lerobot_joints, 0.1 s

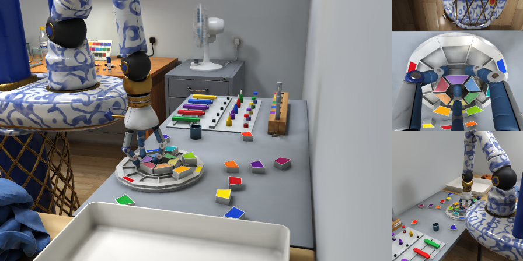R joints 29 36 2 137 2 5 -89, 335 -134 816, 3 1 -100, 50 87 2, 38, tips 0 -27 146, 22 11 146, -25 14 147. Torso joints 575. Base. Camera 716 -1038 1253, -24 91 -35, 97 25 -1
{"j1.pos": 28.9, "j2.pos": 36.3, "j3.pos": 1.9, "j4.pos": 137.5, "j5.pos": 1.9, "j6.pos": 5.0, "j7.pos": -89.3, "grip.pos": 26, "thumb_x.pos": 0.0, "thumb_y.pos": -26.9, "thumb_z.pos": 145.8, "index_x.pos": 21.9, "index_y.pos": 10.6, "index_z.pos": 145.8, "middle_x.pos": -25.4, "middle_y.pos": 14.2, "middle_z.pos": 147.1, "t1.pos": 575.0, "forward.pos": 0.0, "left.pos": 0.0, "turn_left.pos": 0.0}

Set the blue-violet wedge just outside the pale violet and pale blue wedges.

{"j1.pos": 28.0, "j2.pos": 32.2, "j3.pos": 1.8, "j4.pos": 138.6, "j5.pos": 2.2, "j6.pos": 7.9, "j7.pos": -88.3, "grip.pos": 31, "thumb_x.pos": 0.0, "thumb_y.pos": -30.5, "thumb_z.pos": 146.9, "index_x.pos": 26.5, "index_y.pos": 14.7, "index_z.pos": 146.9, "middle_x.pos": -26.9, "middle_y.pos": 15.2, "middle_z.pos": 147.1, "t1.pos": 575.1, "forward.pos": 0.0, "left.pos": 0.1, "turn_left.pos": 0.0}
